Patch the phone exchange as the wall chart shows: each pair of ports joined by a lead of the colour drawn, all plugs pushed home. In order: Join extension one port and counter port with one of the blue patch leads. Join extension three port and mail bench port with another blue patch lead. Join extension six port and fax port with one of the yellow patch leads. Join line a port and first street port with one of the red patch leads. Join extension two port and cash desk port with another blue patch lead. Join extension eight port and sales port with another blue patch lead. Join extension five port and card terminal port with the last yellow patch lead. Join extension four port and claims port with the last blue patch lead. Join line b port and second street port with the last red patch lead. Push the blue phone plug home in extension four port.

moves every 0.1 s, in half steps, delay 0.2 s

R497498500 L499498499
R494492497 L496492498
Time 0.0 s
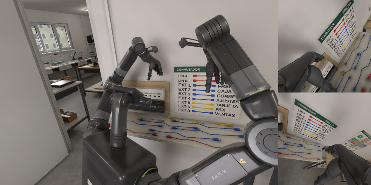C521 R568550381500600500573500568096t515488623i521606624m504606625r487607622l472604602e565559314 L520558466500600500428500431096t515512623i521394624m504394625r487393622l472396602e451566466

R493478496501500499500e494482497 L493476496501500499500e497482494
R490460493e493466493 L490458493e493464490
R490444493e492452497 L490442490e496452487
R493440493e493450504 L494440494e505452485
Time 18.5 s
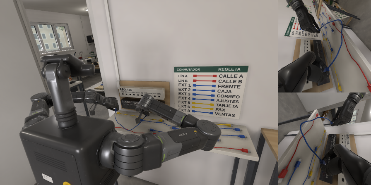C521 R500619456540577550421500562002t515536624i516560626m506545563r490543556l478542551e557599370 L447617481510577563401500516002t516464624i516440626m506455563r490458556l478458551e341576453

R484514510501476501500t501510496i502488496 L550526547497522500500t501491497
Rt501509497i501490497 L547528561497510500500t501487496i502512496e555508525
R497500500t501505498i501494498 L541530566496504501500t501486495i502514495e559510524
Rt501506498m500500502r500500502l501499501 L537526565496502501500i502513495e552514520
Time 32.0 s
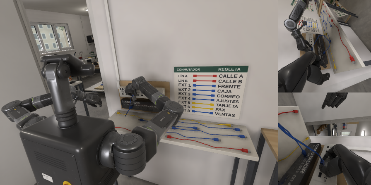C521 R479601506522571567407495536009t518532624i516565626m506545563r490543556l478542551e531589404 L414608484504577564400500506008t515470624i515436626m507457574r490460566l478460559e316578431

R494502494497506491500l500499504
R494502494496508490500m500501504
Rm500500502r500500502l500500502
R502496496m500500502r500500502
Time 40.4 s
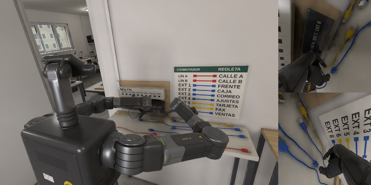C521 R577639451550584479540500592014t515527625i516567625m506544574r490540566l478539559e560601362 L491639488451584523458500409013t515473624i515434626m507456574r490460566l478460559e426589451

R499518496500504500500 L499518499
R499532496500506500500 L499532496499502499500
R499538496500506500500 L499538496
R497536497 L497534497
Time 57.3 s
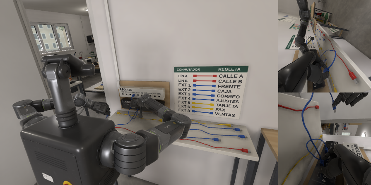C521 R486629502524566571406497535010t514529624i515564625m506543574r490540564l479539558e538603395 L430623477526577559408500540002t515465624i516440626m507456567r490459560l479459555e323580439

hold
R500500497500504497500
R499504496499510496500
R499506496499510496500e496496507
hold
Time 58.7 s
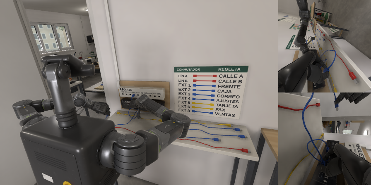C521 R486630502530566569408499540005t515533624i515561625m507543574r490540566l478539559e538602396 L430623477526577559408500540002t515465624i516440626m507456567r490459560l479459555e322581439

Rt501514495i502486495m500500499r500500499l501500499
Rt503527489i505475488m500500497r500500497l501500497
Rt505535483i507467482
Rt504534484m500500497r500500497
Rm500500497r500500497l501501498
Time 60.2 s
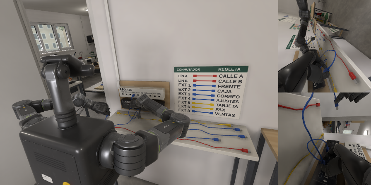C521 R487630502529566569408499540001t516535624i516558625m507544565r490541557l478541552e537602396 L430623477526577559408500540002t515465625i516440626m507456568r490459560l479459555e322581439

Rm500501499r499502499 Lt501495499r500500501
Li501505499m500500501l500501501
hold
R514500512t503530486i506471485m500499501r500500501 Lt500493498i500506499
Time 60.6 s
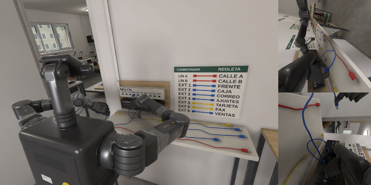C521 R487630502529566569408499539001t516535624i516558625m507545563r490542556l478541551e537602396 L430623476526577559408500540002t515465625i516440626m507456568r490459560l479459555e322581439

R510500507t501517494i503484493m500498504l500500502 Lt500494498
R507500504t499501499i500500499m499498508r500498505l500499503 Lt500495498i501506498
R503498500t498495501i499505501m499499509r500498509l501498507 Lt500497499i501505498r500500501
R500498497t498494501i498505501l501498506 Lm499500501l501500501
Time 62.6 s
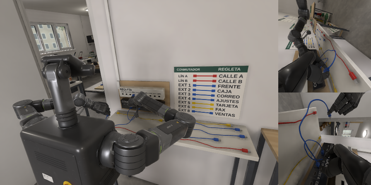C521 R484621492530566569409499541009t515530625i515564626m506543574r490540566l478539560e543600391 L430623477526577559408500540002t515465624i516440626m506456567r490458560l479460554e323580439

R544466389490528507500 L568410507t501491498i501509498m500500498l500500499e561460547
R550468387487530507500 L573402507t501492498r500500498e565448545
R548468391487532507500 L573404510t501493498i501508498
R538472409489526505500 L566426520t501494498i501506498r499500500
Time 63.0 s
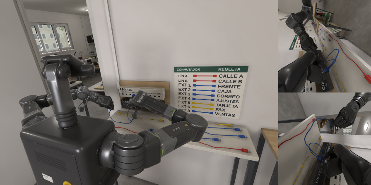C521 R489613468537570561415499553009t515530625i515564626m506543574r490540566l478539560e552597381 L440610478526577559408500540002t515465625i516440626m506456567r490459560l479460554e331575447

R529480434491520505500 L560454534500502500500m500500501r500500501l500500501
R518488461493512504500 L551486554499502501500
R508494482496506501500 L545514568496500501500r500500501
L541528575e556508524
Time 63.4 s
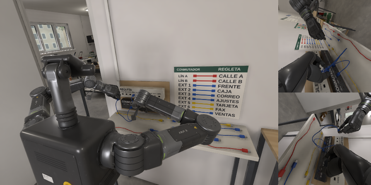C521 R497608449544575549426499567009t515530625i515564626m506543574r490540566l478539560e558593371 L454595483526577558409500540002t515465625i516440626m506456566r490459559l478460553e345567454

Re501492501 L536528570497500500500t500492498i501509498
L531522556499500501500t500490497i501510497m500500499r500499499l501499499
L524516540499500501500t501489497i502511497m500499498r500499498l500499498
L515506522m500500497r500499497
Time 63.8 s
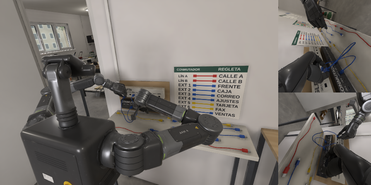C521 R498607447544577546428500569009t515530625i515564626m506543574r490540566l478539560e558592370 L463599497525579556409500541002t515465624i516440626m506456567r490459560l478460554e357569459

L505502509t501493498i501507498m500500498
Lt501494498i500506498m500500501r500500501l501500501
Lm500500502r500501502l501501501
Lm500500503l501501502
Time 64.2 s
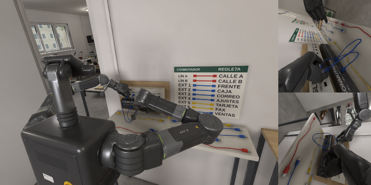C521 R498607447544577546428500569009t515530625i515564626m506543574r490540566l478539560e558591370 L467602503524580555409499541002t515465624i516440626m506456564r490458557l478459552e362571461

Lr500501501
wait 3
R499498499 L499496499
hold
hold
R499498499 L499498499
hold
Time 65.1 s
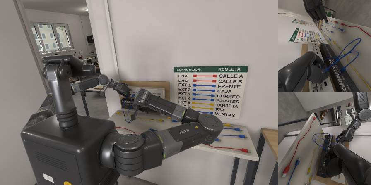C521 R498607447544577546428500569009t515530625i515564626m506543574r490540566l478539560e558591370 L467602503524580555409500541002t515465624i516440626m506456567r490459560l479460554e362571461

hold
L501500501496500498500t502489497i502511497
L504500504494498497500t503484495i503516495m500500499r500499499l500500499
L507502507494498497500t503482494i503518494m500500497r500499498l500499498
L510500507
L510500507499500499500i502518493m500500497r500499498l500499498
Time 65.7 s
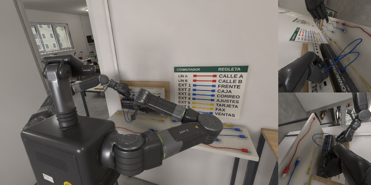C521 R498607447544577546428500569009t515530625i515564626m506543574r490540566l478539560e558591370 L467602504525581554408501540002t515464624i516440626m506456567r490459560l479460554e363571461

L510500507m500499498r499499498
L507500507501500499500
L504498507503502497500
L501494507506506497500
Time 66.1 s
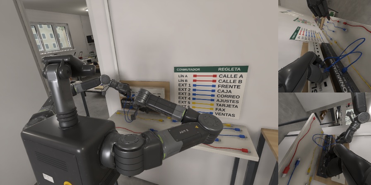C521 R498607447544577546428500569009t515530625i515564626m506543574r490540566l478539560e558591370 L469603506525581552408503540002t515465624i516441626m507455564r490457557l478459552e365572462

L498492510506508497500t502478492i504520492
L497492511506506497500t501475490i504523490
L497494511506504497500t501472488i504527488
R499500499 Lt501469486i502530485
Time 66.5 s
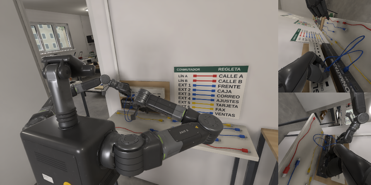C521 R498607447544577546428500569009t515530625i515564626m506543574r490540566l478539560e558591370 L470602507529579554410503544002t517464624i518441626m507455563r489457556l478459551e366573462

L498496504t502466483i503533482
Lt504465482i505534481
hold
L498496504501500499500i506534482
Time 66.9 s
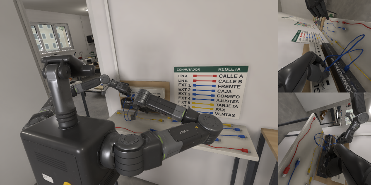C521 R498607447544577546428500569009t515530625i515564626m506543574r490540566l478539560e558591370 L470602508530578554411503545001t516464624i517441626m507455563r489457556l478459551e366574462

hold
hold
L500498506506500497500
L501498507510500496500
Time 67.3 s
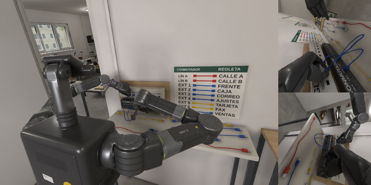C521 R498607447544577546428500569009t515530625i515564626m506543574r490540566l478539560e558591370 L470602508531578554411503546001t516464624i517441626m507455563r489457556l478459551e366574462

L501498513513500493500
L504500518513498493500
L504500521511498495500
L504502521t502467483
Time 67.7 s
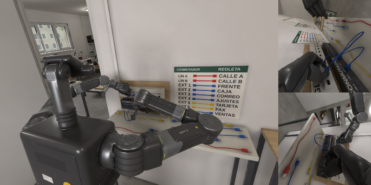C521 R498607447544577546428500569009t515530625i515564626m506543574r490540566l478539560e558591370 L470602508533575558411503546001t517463624i517441626m507455563r489457556l478459551e365575462

hold
hold
hold
L500502511t500474489i504527488
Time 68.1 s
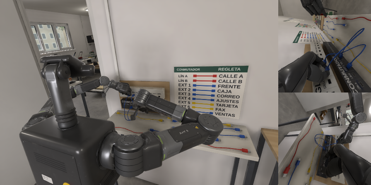C521 R498607447544577547428500569009t515530625i515564626m506543574r490540566l478539560e558591370 L471601510534572561411503546000t518463624i517441626m507455563r489457556l478459551e365576462

L498500504t500491497i501510497
L497500497t500501500i500499500
L497500491t500501500i500499500e492492497
L497498491t500502500i500499500e490490496
L499498493501500499500t501502500i500499500
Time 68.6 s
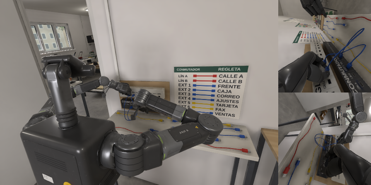C521 R498607447544577546428500569009t515530625i515564626m506543574r490540566l478539560e558592370 L470602509534571561411503546003t518464624i516438626m507455563r489457556l478459551e364576462

Lt500505499i499496499m500500502r500501501l500501501
Lt499505500i499497499m500499504r500502504l500501504
Lt498503500i499499499m500501505r500501504l500501503
L499496499m500502507r501502504l501502503
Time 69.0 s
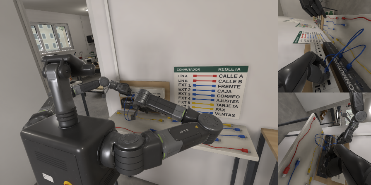C521 R498607447544577546428500569009t515530625i515564626m506543574r490540566l478539560e558591370 L470602509534571562411503546008t518468624i516436626m507455564r490458557l478459552e363575462

Lt498500500r500501505l501502503
L499494496m500501505r500501505l501501503
L497492494r500499503
L495484489r500500502l501500502
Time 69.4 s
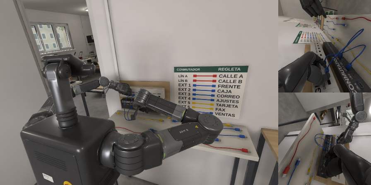C521 R498607447544577546428500569009t515530625i515564626m506543574r490540566l478539560e558591370 L470602509534571562411503546009t516470624i515436625m507457571r490460562l478461556e363575462

L489472480r500500501
L478462466
L465458448m500500501l500499501
R503498497500504500500 L449466435499492501500
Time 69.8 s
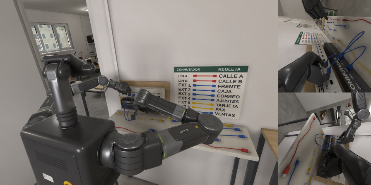C521 R498607447544577546428500569009t515530625i515564626m506543574r490540566l478539560e558591370 L469598506534571562411503546009t515470624i515436625m507457573r490460566l479462559e361573461

R506500497500508500500 L438486429497480503500
R511502495500514500500 L432514429494466503500
R517504495500520500500e500502503 L428540433493452504500e444504473
R521506493500524500500e498504504 L428554439491440505500e459514481
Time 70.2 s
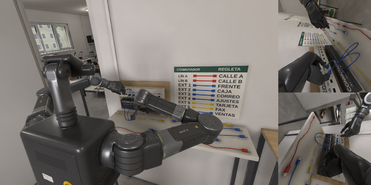C521 R499608447546577545430500572009t515530625i515564626m506543574r490540566l478539560e558591370 L458593494528571564407503537009t515470624i515436625m507457574r490460566l479461560e350569457

R523506495500524500500 L431562447490436504500
R523506495500522500500 L439556456491440503500
R517504495501516499500 L456544468494456503500
R510502496501510499500 L471526478497472503500
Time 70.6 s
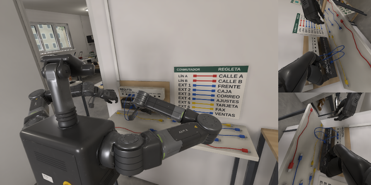C521 R504609446552577537443500582009t515530625i515564626m506543574r490540566l478539560e558592371 L442605482500576565400502498009t515470624i515436625m507457574r490460566l479461560e341571453

L486512488499486501500
R501498499500502500500
hold
hold
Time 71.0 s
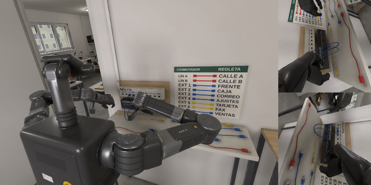C521 R506610445555577534448500585009t515530625i515564626m506543574r490540566l478539560e558592371 L437610478488577563402501481009t515470624i515436625m507457574r490460566l479461560e341573453

Lt500498500i501499500
Lt503480496i504492500
Lt505470488i503485502
Lt506468484i504485502
Lt506471480i502485501
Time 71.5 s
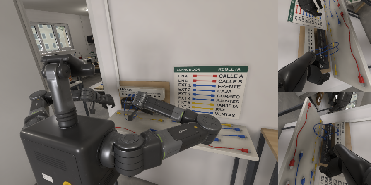C521 R506610445555577533448500586009t515530625i515564626m506543574r490540566l478539560e558592371 L437610478488577563402500480006t516466624i517434625m507457574r490460566l479461560e341573453

Lt505478481i502485499
Li501485499
Li501485498
Lt501497497i501487497
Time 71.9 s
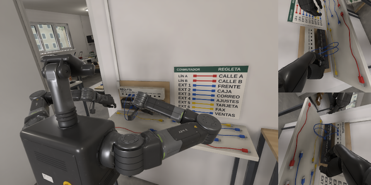C521 R506610445555577534448500586009t515530625i515564626m506543574r490540566l478539560e558592371 L437610478488577563402500480000t523428603i520414627m507457574r490460566l479461560e341573453

Li501489497
Lt500499500i500492498
Li500496499
Li500496499
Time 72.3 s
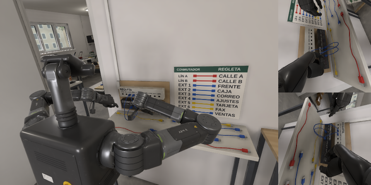C521 R506610445555577534448500586009t515530625i515564626m506543574r490540566l478539560e558592371 L437610478488577563402500480000t525422596i521398624m507457574r490460566l479460560e341573453

Rt503519496i504507500 Li500496498
Rt506531487i503515502 Li500496498
Rt506532484i504515502 Li500498499
Rt506529480i503515501
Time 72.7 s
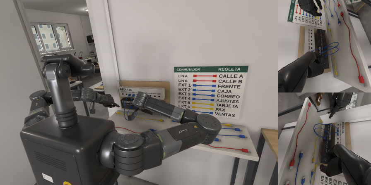C521 R506610445555577534448500586002t516539623i517567626m506543574r490540566l478539560e558592371 L437610478488577563402500480000t525421596i522390622m507457574r490460566l479460560e341573453

Rt505522481i502515499
Ri502515499
Rt502508493i501515498
Ri501515497
